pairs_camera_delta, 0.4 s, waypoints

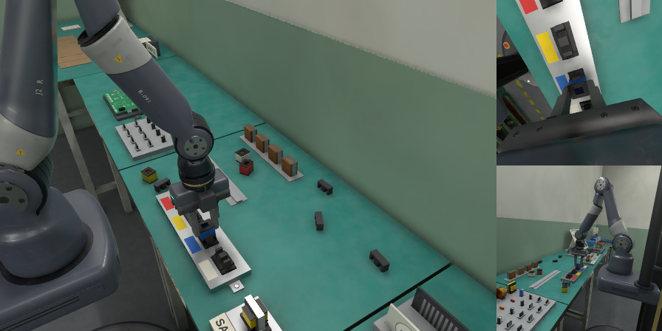R -92 130 802, 4 82 57, 87 -31 38, 33. Base. Camera 618, -5 -82 -58

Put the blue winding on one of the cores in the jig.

position x=+0 y=+1 z=+0 grip=+15 | base forward=+0 left=+0 turn_left=+0.0
